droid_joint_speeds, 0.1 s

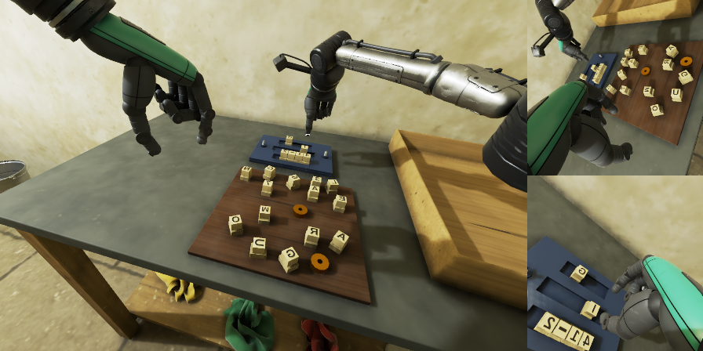R joints 132 25 -111 50 84 -68 50, 791 -257 101, -1 -2 -100, 92 -40 0, 20, tips 15 22 124, 15 71 126, 7 43 74, -10 41 66, -22 39 60. L joints 144 44 -94 102 119 -66 -4, 528 45 196, 0 1 -100, -45 89 1, 31, tips 15 -14 124, 16 -77 125, 6 -44 74, -10 -41 66, -21 -39 60. Torso joints 77. Base. Head -10 14. Camera 261 -17 327, 79 -18 -58, -17 -98 7

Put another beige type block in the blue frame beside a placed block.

[0.01, -0.01, -0.01, -0.02, 0.02, 0.00, -0.02, 0.79, 0.000, 0.000, 0.000, 0.000, 0.000, 0.000, 0.000, 0.000, 0.000, 0.000, 0.000, 0.000, 0.000, 0.000, 0.000, -0.27, -0.46, 0.26, -0.23, 0.42, -0.12, -0.89, 0.80, 0.000, -0.021, 0.000, 0.000, 0.000, 0.000, 0.000, 0.000, 0.000, 0.000, 0.000, 0.000, 0.000, 0.000, 0.000, -0.003, 0.000, 0.000, 0.00, 0.00, 0.00]
